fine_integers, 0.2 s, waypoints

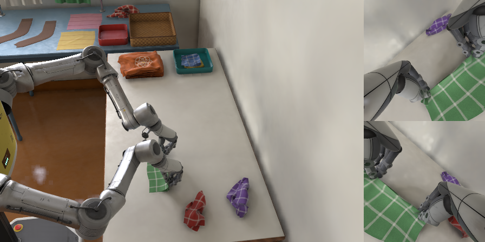R 724 -23 41, -11 -1 -99, 99 9 -11, 0, tips 17 39 135, 25 53 135, 7 52 136, -11 51 131. L 725 142 39, -11 1 -99, -99 10 11, 0, tips 17 -42 135, 21 -56 136, 5 -52 136, -11 -52 132. Base. Camera 611 -1007 1288, 12 73 -68, 99 -14 2
72375,-2298,4070,-20678,-22587,1283,0,1667,3950,13474,2491,5331,13544,700,5245,13598,-1127,5141,13087,72473,14179,3946,20540,-22709,-1316,0,1708,-4234,13531,2098,-5593,13607,528,-5201,13589,-1136,-5175,13167,0,0,0

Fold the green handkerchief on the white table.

73796,-2423,3046,-20642,-22535,1436,0,1949,6438,12475,2141,3998,12937,587,4426,13163,-1128,5135,13088,73803,14229,2924,20550,-22528,-1531,0,2075,-6962,12381,2116,-3816,12866,536,-4517,13221,-1137,-5247,13165,-1,-19,-1
